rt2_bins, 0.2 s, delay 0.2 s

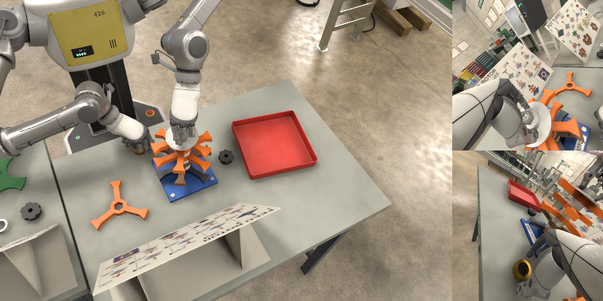R 499 5 25, 0 0 -100, 70 71 0, 37, tips 13 14 134, 17 87 136, 7 48 73, -11 46 65. L 640 100 214, 0 0 -100, -87 50 0, 25, tips 14 -20 134, 17 -77 136, 7 -47 80, -11 -44 71. Base. Camera 1185 -99 997, -47 30 -83, 46 89 6

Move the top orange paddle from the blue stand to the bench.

0 129 127 164 140 134 112 164 128 128 128 128 128 128 128 127 129 128 128 128 128 128 137 128 128 128 234 127 127 127 128 129 128 128 128 127 128 128 126 128 128 128
